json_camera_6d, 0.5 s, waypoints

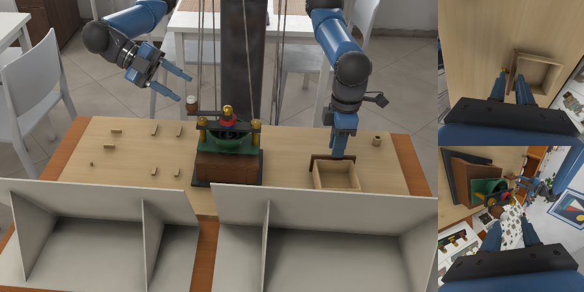R -88 -135 1028, 85 52 1, 52 -84 -16, 42. L 292 5 1106, 1 78 63, -4 63 -78, 24. Base. Camera 787, 0 -78 -63
{"right": {"position": [-0.088, -0.135, 1.028], "rotation": [0.078, -0.143, 0.987, 0.516, -0.841, -0.162], "gripper": 0.042}, "left": {"position": [0.292, 0.005, 1.106], "rotation": [0.999, 0.019, -0.035, -0.039, 0.629, -0.777], "gripper": 0.024}, "base": [0.000, 0.000, 0.000]}

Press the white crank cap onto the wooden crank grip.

{"right": {"position": [-0.108, -0.118, 1.055], "rotation": [0.346, -0.514, 0.785, 0.104, -0.810, -0.577], "gripper": 0.070}, "left": {"position": [0.292, 0.005, 1.106], "rotation": [0.999, 0.019, -0.035, -0.039, 0.629, -0.777], "gripper": 0.024}, "base": [0.000, 0.000, 0.000]}
